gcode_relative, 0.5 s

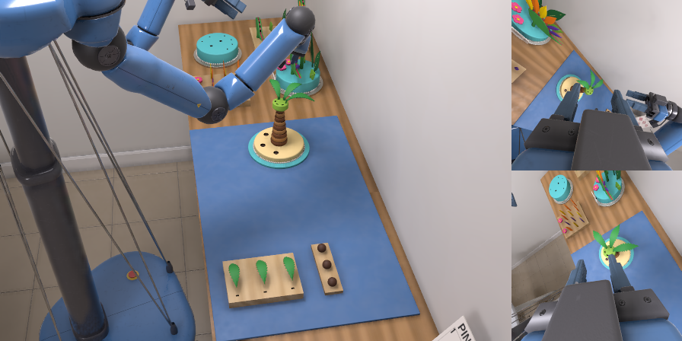R 628 -21 1223, 10 56 -82, 82 -52 -25, 43. L 575 212 1267, 67 -44 -60, 10 -75 65, 60. Base. Camera -82 -1389 2193, 30 67 -68, 91 -41 0

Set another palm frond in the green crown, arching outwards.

T1 G91 G1 X-35.2 Y-106.5 Z-70.3 A-6.8 B11.3 C-33.4 S43.1
T2 G91 G1 X-0.4 Y0.0 Z0.4
